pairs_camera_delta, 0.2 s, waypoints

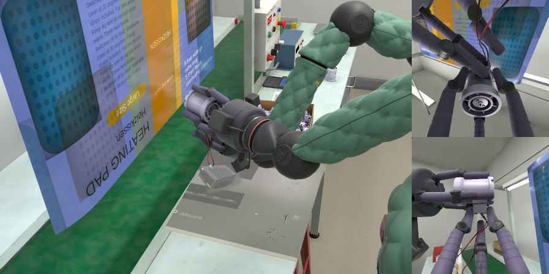R -8 -23 883, -63 -24 -74, -32 -78 53, 25. L -14 -66 864, -64 -39 66, -63 76 -17, 48. Camera 937, -5 -84 -54

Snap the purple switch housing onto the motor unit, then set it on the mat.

R: position x=+0 y=-1 z=-1 grip=-25 | L: position x=+0 y=+0 z=+0 grip=-9
